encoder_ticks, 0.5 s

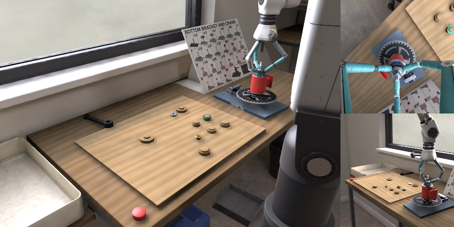R joints 1 119 -79 96 -25 26 121, 158 -696 128, 0 0 -100, 100 -5 0, 30, tips 0 -22 167, 18 10 167, -20 10 168. Torso joints 499. Base. Camera 72 459 532, 33 -82 -46, -93 -38 0
2062,3406,1150,3140,1766,2340,3426,30,0,-22,167,18,10,167,-20,10,168,499,0,0,2048

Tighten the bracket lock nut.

2248,3373,1093,3099,1532,2426,2822,41,0,-27,167,23,13,167,-23,13,168,501,0,0,2048
